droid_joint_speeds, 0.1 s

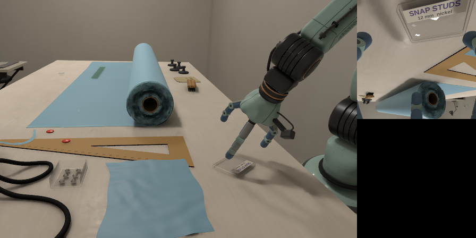R joints 25 -13 131 -32 53 43, 217 -235 71, -15 -47 -87, 69 -68 25, 127, tips 0 -71 147, 63 36 147, -61 35 147. Torso joints 154. Camera 862 49 355, -75 -57 -33, -61 79 3

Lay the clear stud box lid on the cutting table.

[-0.35, 0.02, 0.10, -0.73, 0.03, 0.47, 0.11, 0.000, 0.000, 0.000, 0.000, 0.000, 0.000, 0.000, 0.000, 0.000, 0.000]
